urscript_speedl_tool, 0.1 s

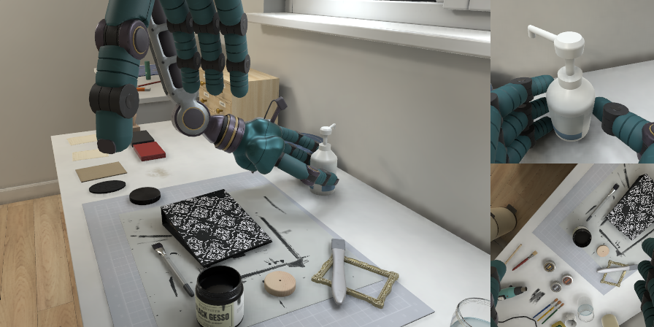R -80 112 469, 0 100 0, 32 0 95, 202, tips 0 -119 232, 37 116 235, 0 116 235, -37 116 235. L 189 410 926, 89 43 16, 18 0 -98, 57, tips 0 42 230, 37 -38 233, 0 -43 234, -37 -43 234. Camera 465, 0 39 92, 100 0 0

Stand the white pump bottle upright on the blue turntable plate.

speedl(in_tool([0.000, 0.000, 0.000, 0.00, 0.00, 0.00]), a=5) # right
rq_move(0) # right
set_thumb([0.000, 0.000, 0.000]) # right
set_index([0.000, 0.000, 0.000]) # right
set_middle([0.000, 0.000, 0.000]) # right
set_ring([0.000, 0.000, 0.000]) # right
speedl(in_tool([0.000, 0.000, 0.000, 0.00, 0.00, 0.00]), a=5) # left
rq_move(203) # left
set_thumb([0.000, 0.000, 0.000]) # left
set_index([0.000, 0.000, 0.000]) # left
set_middle([0.000, 0.000, 0.000]) # left
set_ring([0.000, 0.000, 0.000]) # left
